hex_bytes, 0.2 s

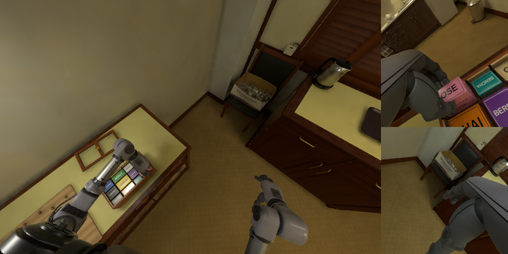R 318 680 23, 0 100 0, 34 0 94, 96, tips 15 -12 123, 26 105 124, 5 106 125, -16 106 122, -40 102 103. L -282 818 139, 0 100 -2, -73 1 68, 29, tips 16 -24 124, 22 -68 125, 5 -68 125, -12 -43 56, -28 -40 50. Base. Camera 1783, 0 88 47, 100 0 0

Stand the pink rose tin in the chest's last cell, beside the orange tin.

800800800800800800000800800800800800800800800800800800800800800800800800800800800800DA47F37FF801800800800800800800800800800800800800800800800
